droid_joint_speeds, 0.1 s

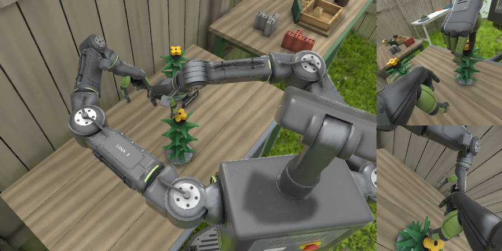R joints 108 -12 -90 79 80 -64 52, 407 249 1007, 0 0 -100, 69 72 0, 43, tips 21 6 124, 15 85 125, 6 44 74, -10 40 66, -21 39 59. L joints 95 48 -92 51 132 -99 -62, 502 333 968, -35 -7 -94, -23 97 1, 38, tips 15 -10 124, 15 -84 126, 6 -43 74, -10 -40 66, -21 -39 59. Torso joints 347. Base. Camera -206 264 1730, 59 -9 -80, -12 -99 2

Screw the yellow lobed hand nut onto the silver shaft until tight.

[-0.08, 0.12, 0.05, -0.03, 0.10, 0.06, -0.37, 0.60, 0.000, 0.000, 0.000, 0.000, 0.000, 0.000, 0.000, 0.000, 0.000, 0.000, 0.000, 0.000, 0.000, 0.000, 0.000, 0.00, 0.00, 0.00, 0.01, 0.00, 0.00, 0.01, 0.60, 0.000, 0.000, 0.000, 0.000, 0.000, 0.000, 0.000, 0.000, 0.000, 0.000, 0.000, 0.000, 0.000, 0.000, 0.000, 0.000, 0.000, 0.000, 0.00]
